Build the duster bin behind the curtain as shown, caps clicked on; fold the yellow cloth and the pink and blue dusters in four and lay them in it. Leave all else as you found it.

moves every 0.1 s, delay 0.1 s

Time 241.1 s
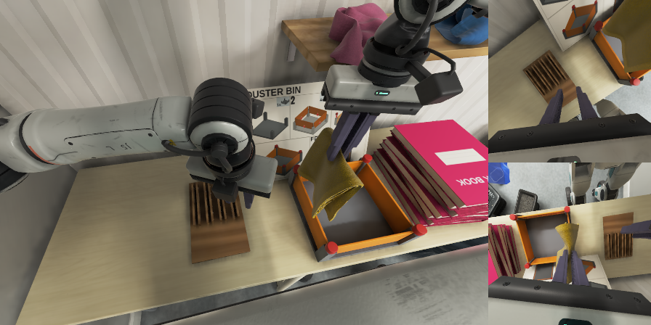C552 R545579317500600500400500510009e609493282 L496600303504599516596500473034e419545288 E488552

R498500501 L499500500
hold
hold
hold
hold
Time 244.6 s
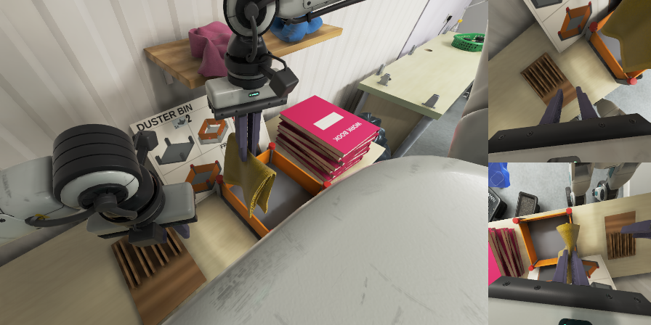C548 R500580328500600500408500462009e573494327 L463601292496599517598500521034e402546243 E460548

hold
hold
hold
R502502501499499501500
R504504502498496503500e514516504
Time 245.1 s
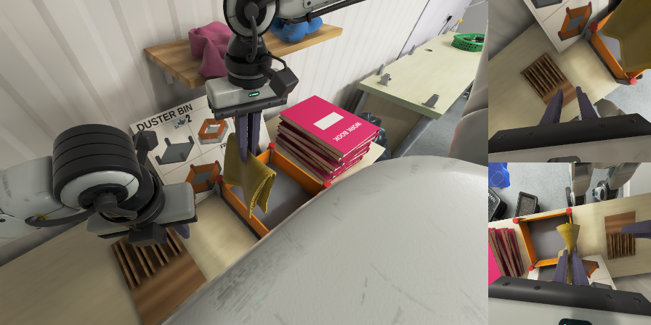C548 R500580328500600500408500462009e573494327 L463601292496599517598500521034e402546243 E460548

R507506504497494505500e522527506
R509508505497492506500e527534506
R511510506496490508500e531540503
R513512507495489509500e532545499
R514513507494488510500e531544494
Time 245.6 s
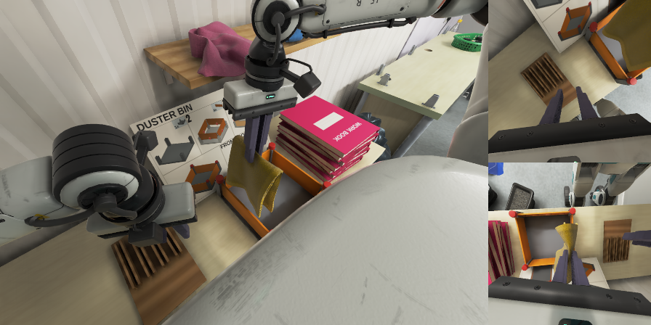C548 R504584330491599494414489450009e585509330 L463601292496599517598500521034e402546243 E460548

R513514506494488510500e527540491
R506517502494492509500e520532492
R499520498494496509500
R494521496494498508500
R494522495494499508500
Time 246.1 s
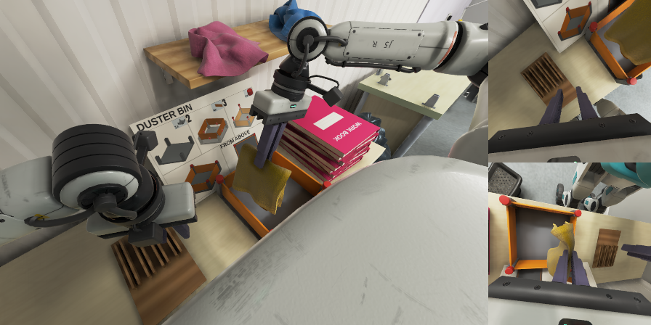C548 R509593332475595480427468440009e598528326 L463601292496599517598500521034e402546243 E460548

R497523497495500506500
R500522500e504510499
R506519504
R511517509
R514515512501500500500
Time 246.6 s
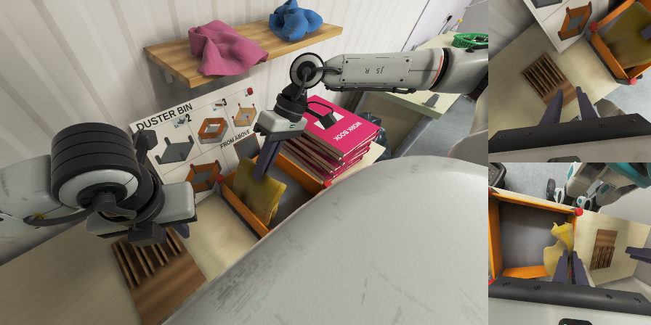C548 R508604331468591473430459441009e600533325 L463600292496599517598500521034e402546243 E460548

R514515512501500499500
R512514510501500498500
R509512508502500498500
R507510505
R505507504501500499500
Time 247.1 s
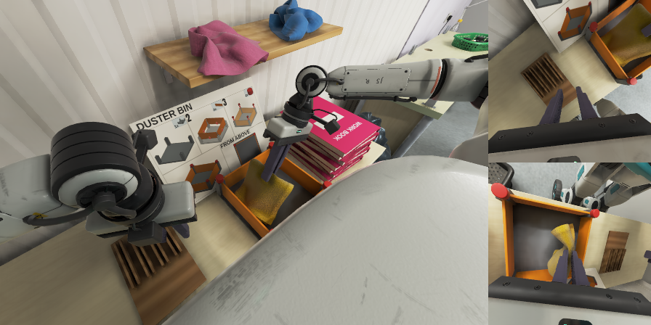C548 R515612337471592475429462441009e602535323 L463600292496599517598500521034e402546243 E460548

hold
R500501500
hold
hold
hold
R502502501
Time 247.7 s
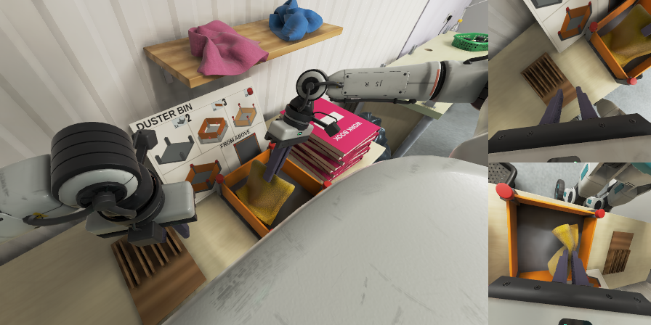C548 R516614338471593476429463440009e602535323 L463600292496599517598500521034e402546243 E460548

R503505503
R505508505501500499500
R507510506
R509513508501500498500
R511516509502500498500
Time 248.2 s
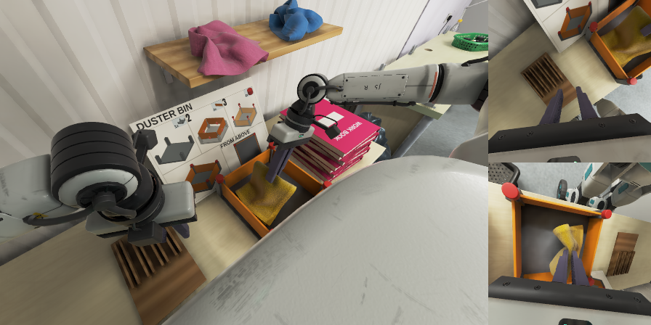C548 R519618340473593477428464440009e602536323 L463600292496599517598500521034e402546243 E460548

R511517509502499498500
R512517509502500498500
R511517509503500497500
R511517509503500496500
R511517509503500496500
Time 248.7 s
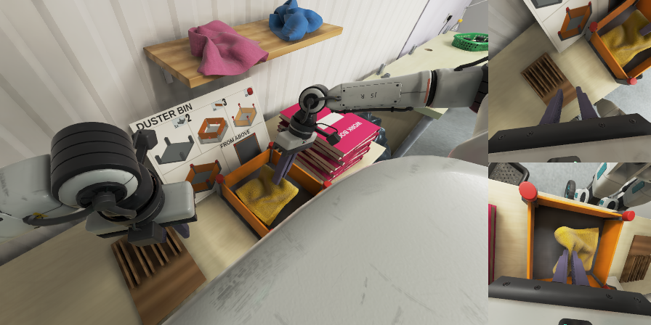C548 R525627345477595481427470438009e601536323 L463600292496599517598500521034e402546243 E460548

R510517510503500497500
R509516508503500497500
R508513506503500497500
R506509505502500497500
R504506504502500498500
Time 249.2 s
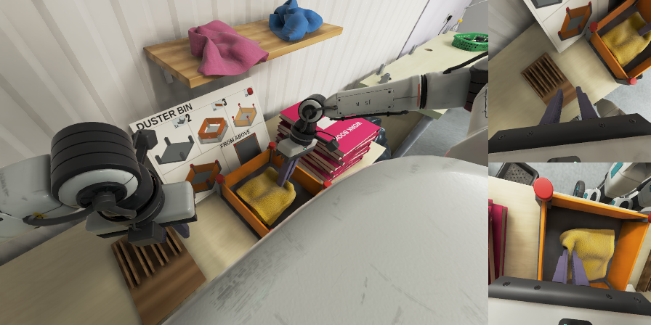C548 R530635349482597485426477437009e599536325 L463600292496599517598500521034e402546243 E460548

R502503502
hold
R501501501
hold
hold
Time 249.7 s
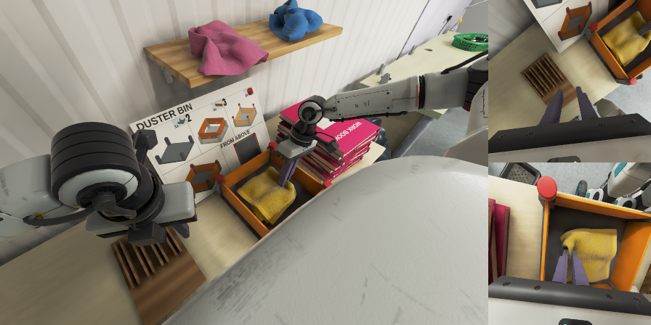C548 R530637350483598486425478437009e599536326 L463600292496599517598500521034e402546243 E460548

R500500500501500499521
hold
hold
R500501500500500500500
hold
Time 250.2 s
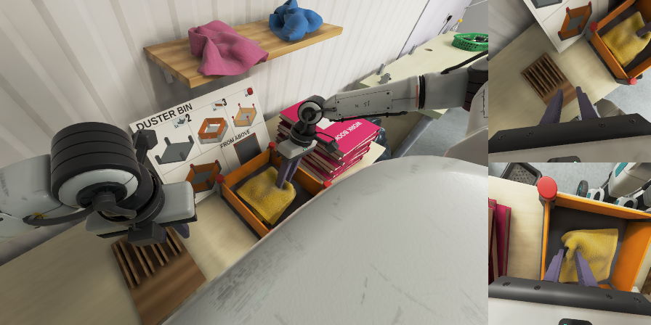C548 R530637350484598486425479437030e599536326 L463600292496599517598500521034e402546243 E460548

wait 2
R500499500
R500496501
R501492501501500499500
R502487502
R502482502501500498500
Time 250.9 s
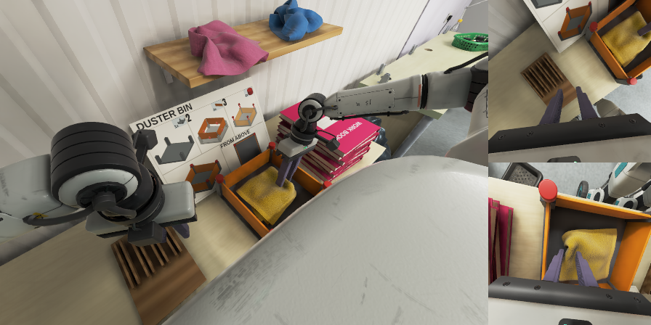C548 R531634351485598487425480437030e600536325 L463600292496599517598500521034e402546243 E460548

R503478501502501497500
R502474501503502497500
R502472499502503497500
R502473498502504496500
R501476498502504497500
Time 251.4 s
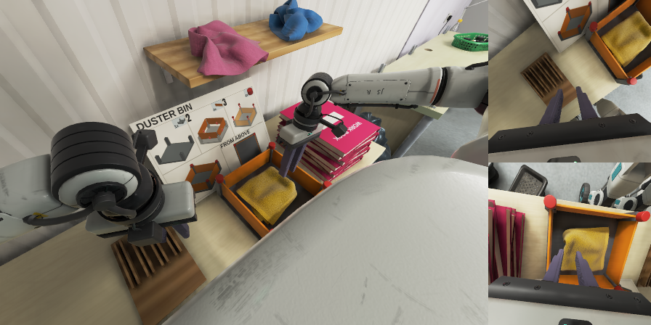C548 R532621351489599492422486439030e603537322 L463600292496599517598500521034e402546243 E460548

R500480498502503498500
R500486498501502498500
R500490499
R500495500500501499500
hold
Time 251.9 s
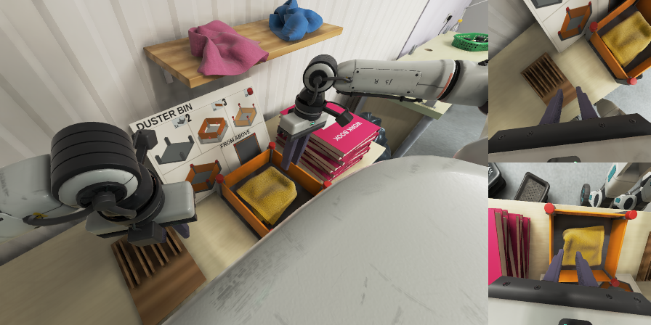C548 R532612350492600495419491442030e604537320 L463600292496599517598500521034e402546243 E460548

R500500500
hold
R500501500500499500520
R498504501500498501500
R496508502499497501500
R495514502498496502500
R493519503498495503500
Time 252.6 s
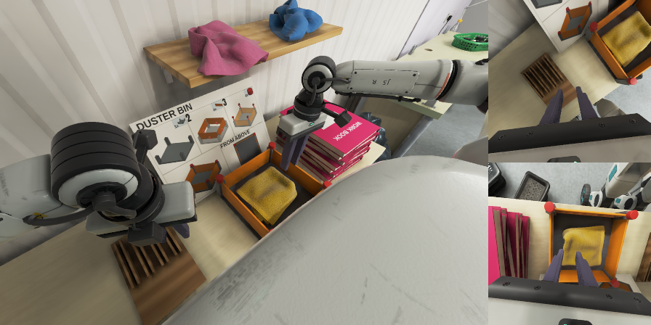C548 R532614351492600494420490440032e603536321 L463600292496599517598500521034e402546243 E460548

R494524502498495502500
R496527502499497501500
R499526501500499501500
R500522500
R500516500
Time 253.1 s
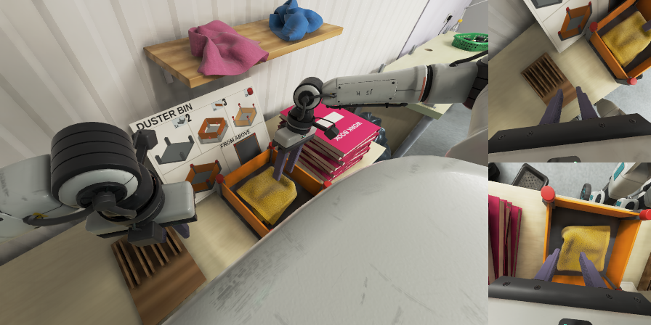C548 R529627351490599490425486436050e599536325 L463600292496599517598500521034e402546243 E460548

R500511500
R500506500
hold
hold
hold
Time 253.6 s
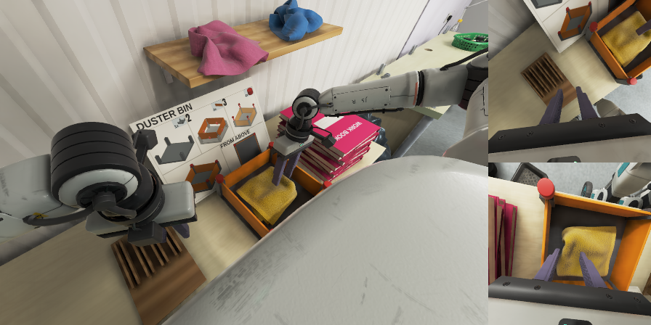C548 R529632351489599491425486436050e598536326 L463600292496599517598500521034e402546243 E460548

R500501500
R500503500
R500505500
R500505501
R500505501
R500505500
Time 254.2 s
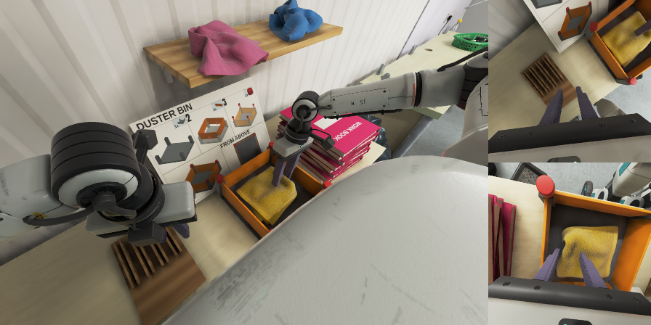C548 R529634352489599491425486436050e598536327 L463600292496599517598500521034e402546243 E460548

R500505500
R500505500
R500505500
R500505500
R500505500
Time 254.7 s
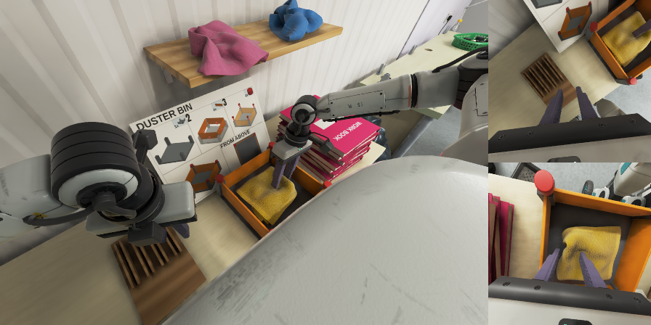C548 R529637352489599491425486436050e597536328 L463600292496599517598500521034e402546243 E460548

R500505500
R500506500
R500506500
R501506500e499504500
R501506501e500505500 Le500500500
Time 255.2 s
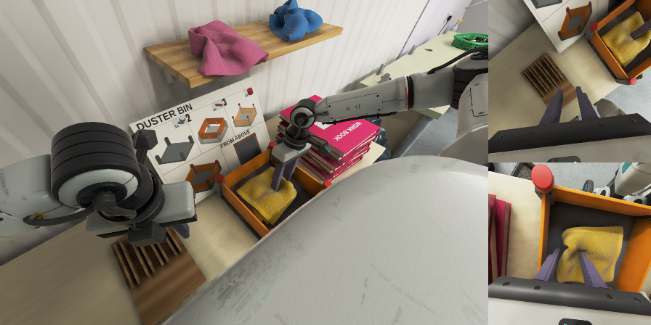C548 R529639352489599491425486436050e596536328 L463600292496599517598500521034e402546244 E460548

R500500500e500500501
Re500497501
hold
hold
hold
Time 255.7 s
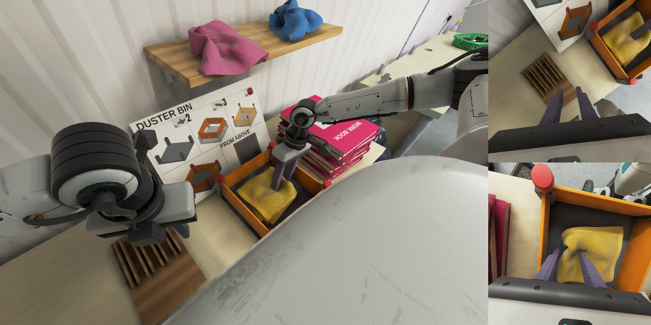C548 R529639352489599491425486436050e596537328 L463600292496599517598500521034e402546244 E460548

hold
hold
hold
R500502500
hold
hold
hold
R500502500500500500497
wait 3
R501502501501501499497
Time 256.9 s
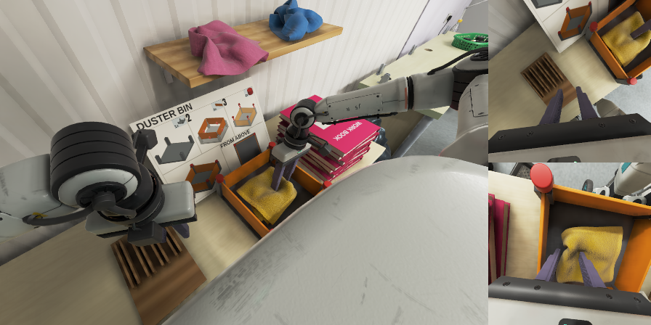C548 R529639351489599490425485436047e596537328 L463600292496599517598500521034e402546244 E460548

R501503501
R502503501501500499497
hold
R502502502500500499497
hold
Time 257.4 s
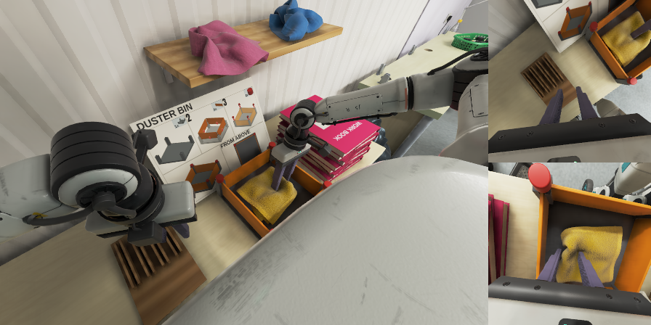C548 R529639351489599491425485436040e596537328 L463600292496599517598500521034e402546244 E460548

R502503502501500499497
hold
R502503501501500499497
hold
R503503502501500499497
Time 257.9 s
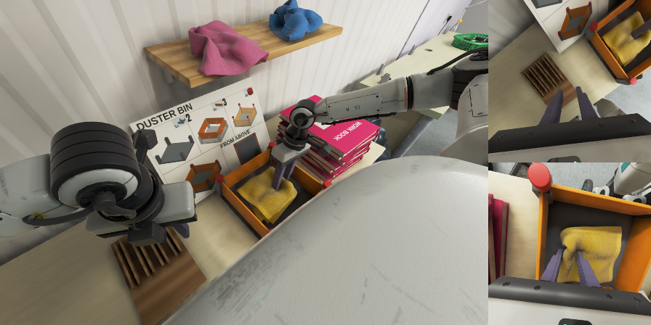C548 R528639351489599491425485436035e596537329 L463600292496599517598500521034e402546244 E460548

hold
R503503502501500499497
hold
R503503502500500499497
hold
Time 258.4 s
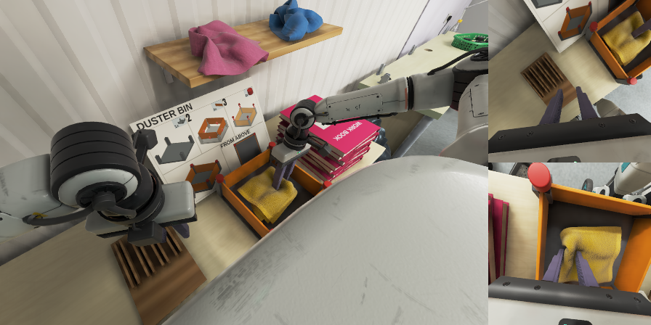C548 R528639351488599491425485436029e596537328 L463600292496599517598500521034e402546244 E460548

R503503502501500499497
hold
R503503502501500498497
hold
R503502502501500499497
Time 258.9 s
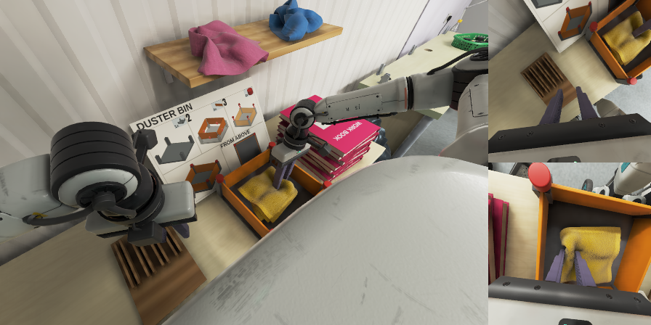C548 R528639351489599490425485436025e596537329 L463600292496599517598500521034e402546244 E460548

hold
R503503502501500499497
hold
R503503501500501499497
hold
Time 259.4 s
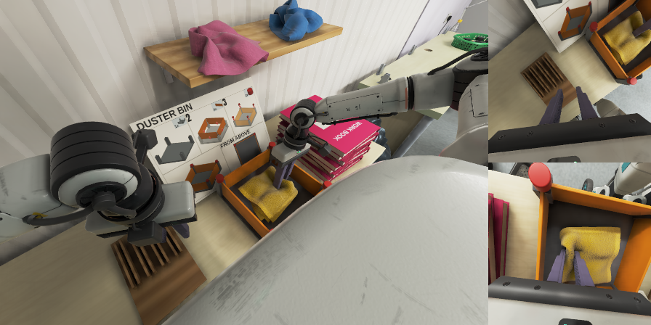C548 R528639351488599491425485436019e596537328 L463600292496599517598500521034e402546244 E460548

R503503502501500499497
hold
R503503501501500498497
hold
R503503501500500499500
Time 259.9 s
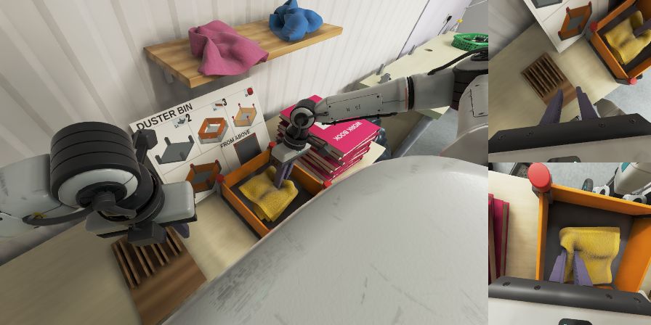C548 R528639351489599491425486436017e596537328 L463600292496599517598500521034e402546244 E460548

hold
hold
R503504501
hold
hold
hold
hold
R503503501
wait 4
R503503501501500499494
hold
hold
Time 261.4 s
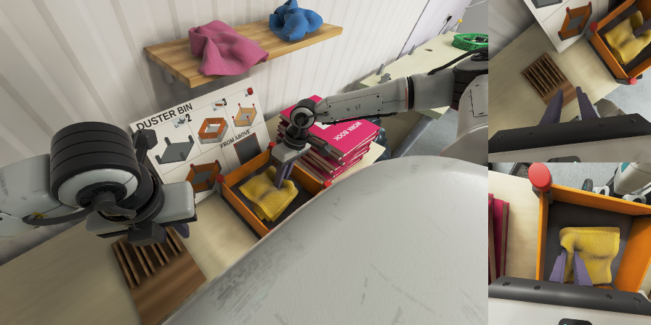C548 R528639351488599491425485436017e596537328 L463600292496599517598500521034e402546244 E460548

hold
hold
R503504501500500499495
hold
R503504501500500499495
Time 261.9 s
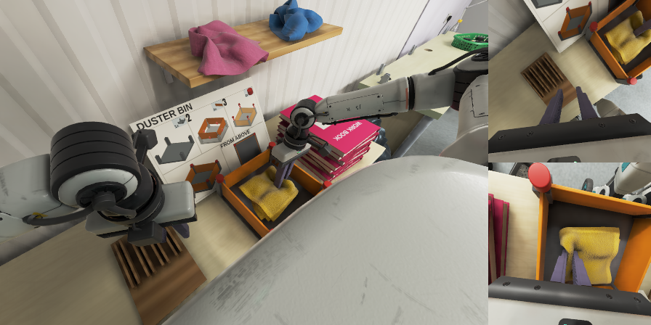C548 R528639351488599491425485436013e596537328 L463600292496599517598500521034e402546244 E460548

hold
hold
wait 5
R502499500501500498500
R502494500
R500488498501500498500
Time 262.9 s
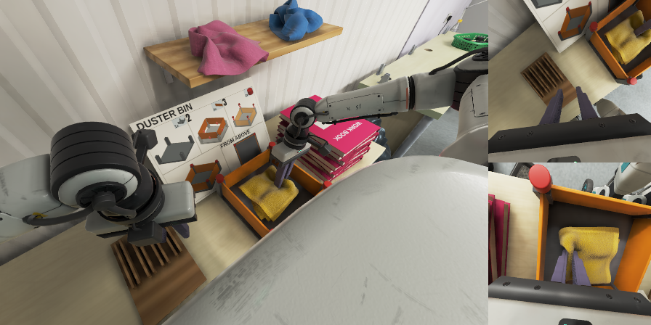C548 R529638351489599491425486436012e596537328 L463600292496599517598500521034e402546244 E460548

R498480497501500498500
R496473496502500497504
R495470495502500497500
R495469494501500497500
R494469493501501498500
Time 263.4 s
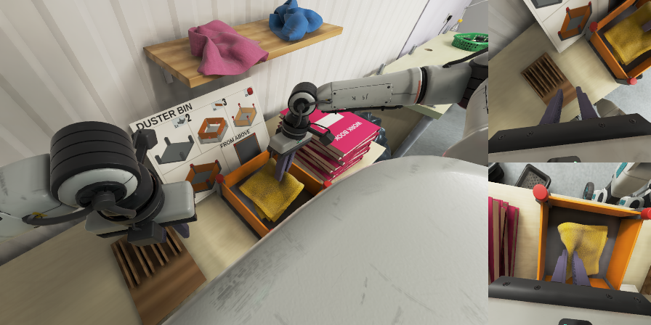C548 R527625349493600494424491436012e598536326 L463600292496599517598500521034e402546243 E460548

R492469492501502498500
R491470491501502497500
R490470491501502497500
R490471490502503498500
R490471490502503498500
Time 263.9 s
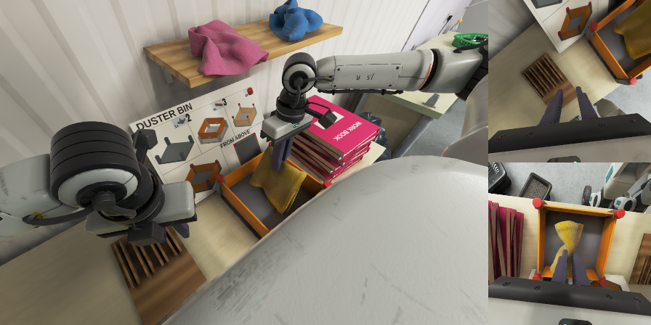C548 R522608344498600497421496438012e597533327 L463600292496599517598500521034e402546243 E460548

R489471490501503498500e489488507
R488472489501502498500
R487473489501502498500
R485475486
R482479485500501499500
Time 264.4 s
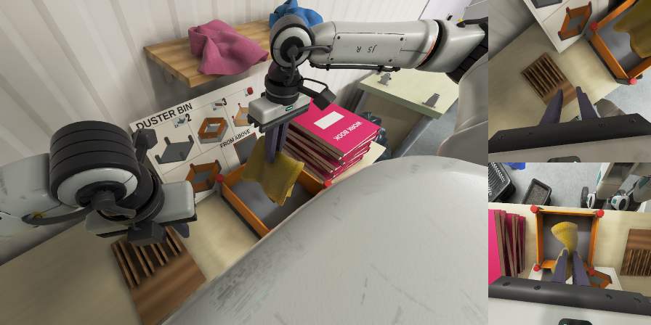C548 R516592339501600500419501442011e591527331 L463600292496599517598500521034e402546243 E460548

R483483486
R485487488
R489490491
R492493493
hold
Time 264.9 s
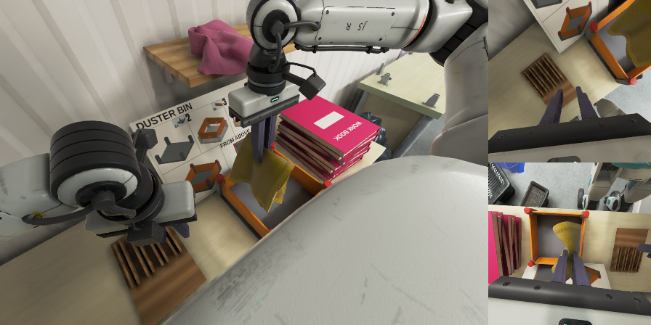C548 R508585332502600501418502442011e582522335 L463600292496599517598500521034e402546243 E460548

R499499499
R500500500
hold
hold
hold
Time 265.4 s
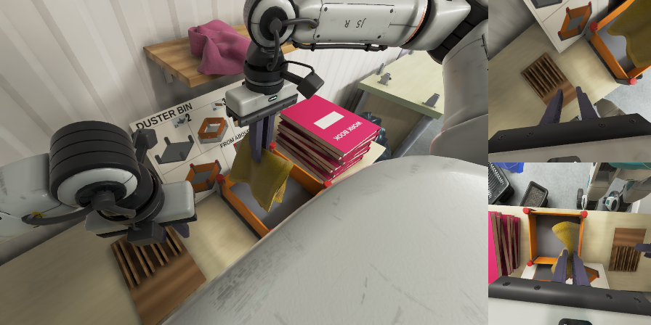C548 R507584331501600500418501442011e581521335 L463600292496599517598500521034e402546243 E460548

hold
hold
hold
hold
hold
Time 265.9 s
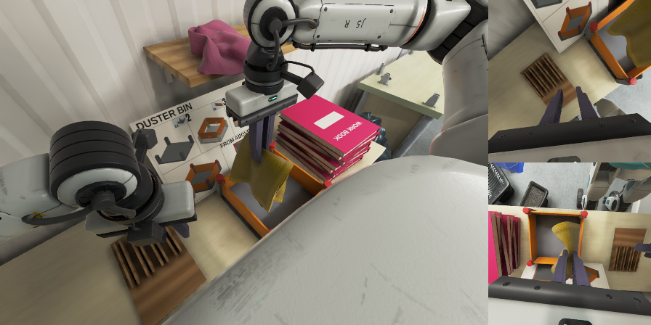C548 R507584331501600500418501442011e581521335 L463600292496599517598500521034e402546243 E460548

hold
hold
hold
hold
hold
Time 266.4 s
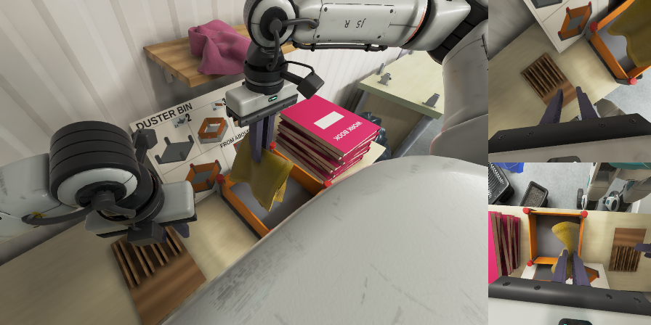C548 R507584331501600500418501442011e581521335 L463600292496599517598500521034e402546243 E460548

hold
hold
R496500497499500502500
R492500494498500503500
R488500490496499505500
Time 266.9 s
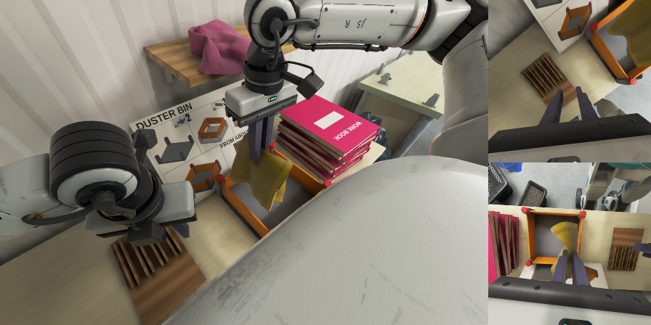C548 R506584330500600499418499442011e582521335 L463600292496599517598500521034e402546243 E460548

R484500486495499507500e501500500
R479500483493499510500e502500499
R476500480492499511500
R475500479492498512500
R475501479492498512500
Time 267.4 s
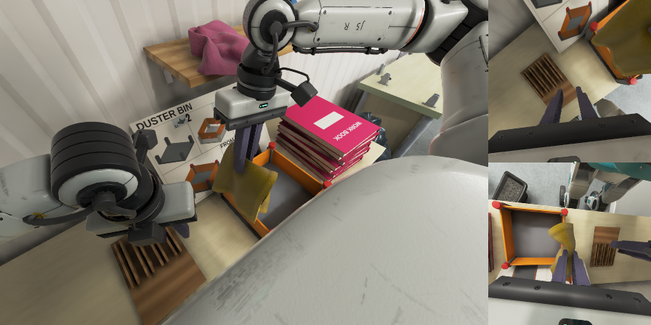C548 R496584322485598488421480442011e581522336 L463600292496599517598500521034e402546243 E460548

R477505480491498511500
R480510483492499510500
R487518490494499508500
R495525496496498506500
R498529499497498504500
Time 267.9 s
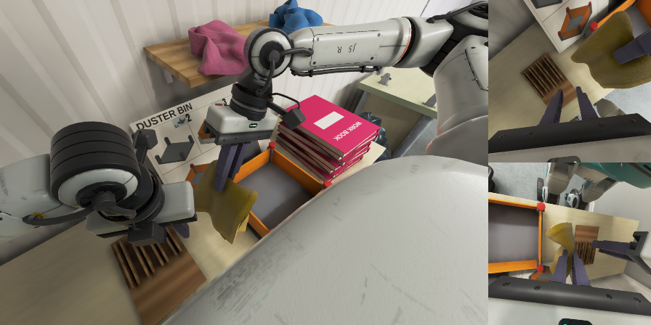C548 R486591313469592475428460443011e582526336 L463600292496599517598500521034e402546243 E460548

R499529500498499504500e505508498
R501528501498499503500
R505525503498499503500
R511520509
R517515515
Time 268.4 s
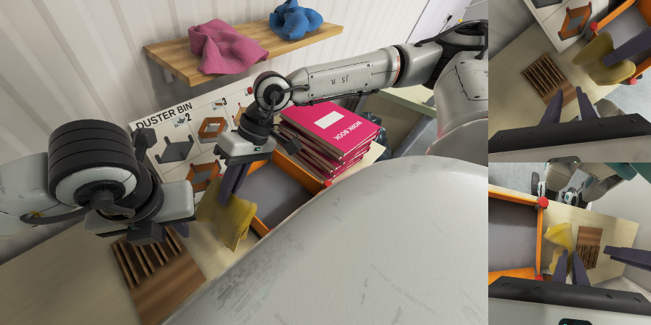C548 R487605314465588470432453443011e584531335 L463600292496599517598500521034e402546243 E460548

R520511517
R521511517
R521512516
R520514516
R519515516501500499500
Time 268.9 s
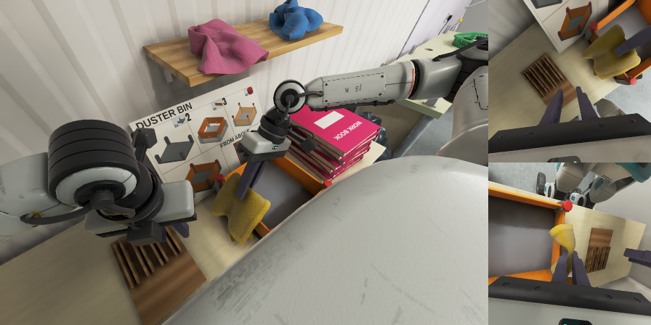C548 R498612323464588470432453443011e593535330 L463600292496599517598500521034e402546243 E460548

R519516516501500498500
R519516516502500498500
R520517516502500498500
R520516517502500498500
R519515516502500497500
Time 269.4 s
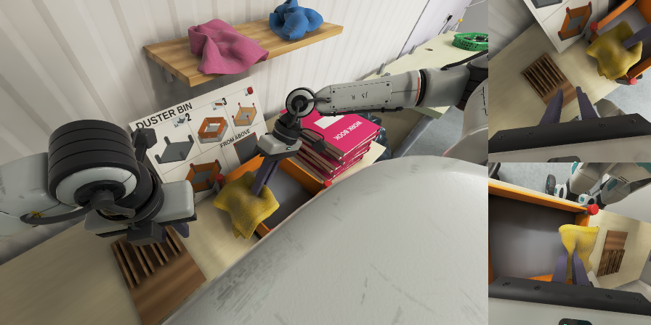C548 R509621332467590472431457442011e598537327 L463600292496599517598500521034e402546244 E460548

R517514514503500497500
R514511512503500497500
R510508509
R507506507501500499500
R504503503501500499500
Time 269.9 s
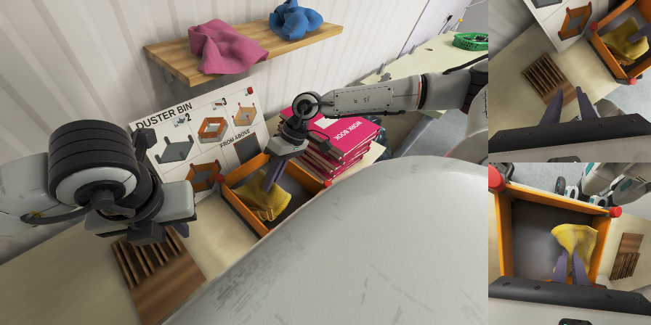C548 R516627339471592475429462441011e599538325 L463600292496599517598500521034e402546243 E460548

hold
hold
hold
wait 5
R502502502
R504503504501500499500
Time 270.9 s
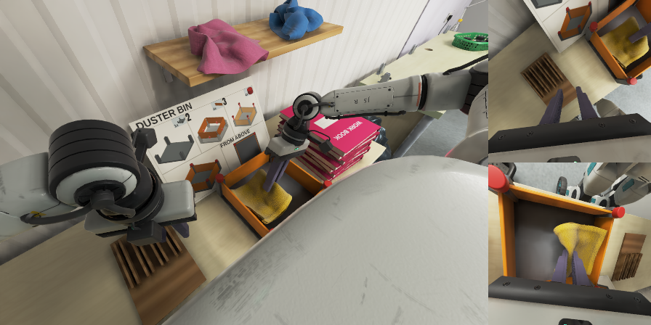C548 R517628339471593476429463440011e600538325 L463600292496599517598500521034e402546244 E460548

R507505506501500498500
R510507508502501497500
R513509510503501497500
R514510512503501497500
R515511513503500496500
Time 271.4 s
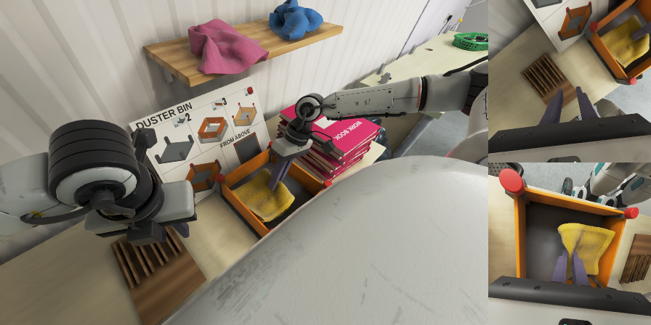C548 R522631344475595479427467440011e600538325 L463600292496599517598500521034e402546244 E460548

R515511513503500496500e499498502
R513509511503500496500e499497501
R510507510503500497500
R508506506502500498500
R506504505502500498500
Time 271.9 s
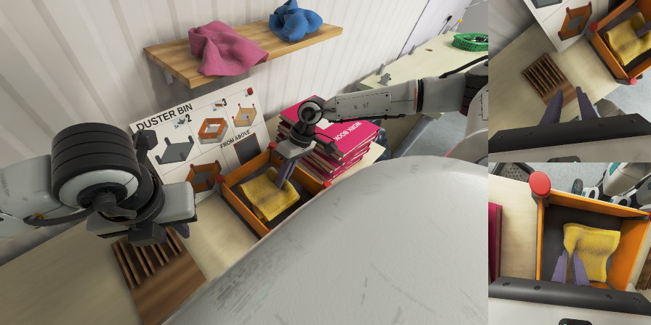C548 R529637349480597484425474439011e599538325 L463601292496599517598500521034e402546243 E460548

hold
R501501501500500499504
hold
hold
hold
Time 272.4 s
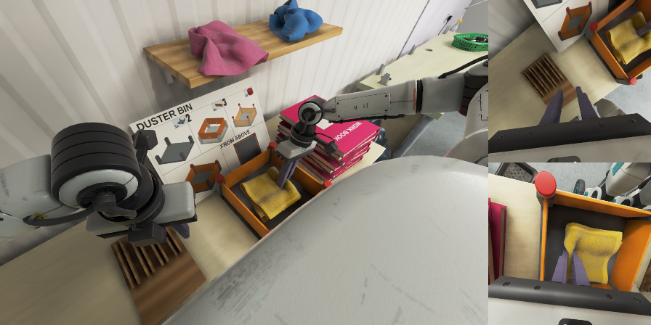C548 R530638350481597484425476438011e599538325 L463601292496599517598500521034e402546243 E460548

hold
hold
hold
hold
R501500500500500500519
hold
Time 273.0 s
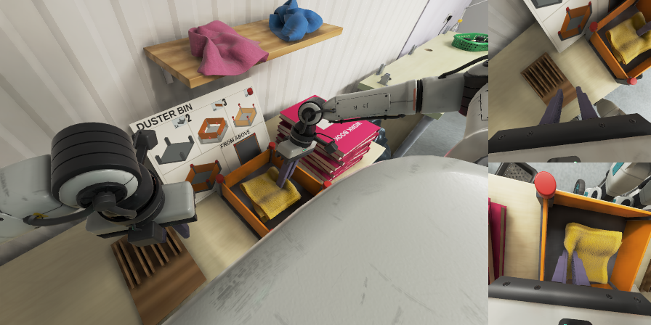C548 R530638350481597484425476438011e599538325 L463601292496599517598500521034e402546243 E460548

hold
hold
hold
hold
hold
hold
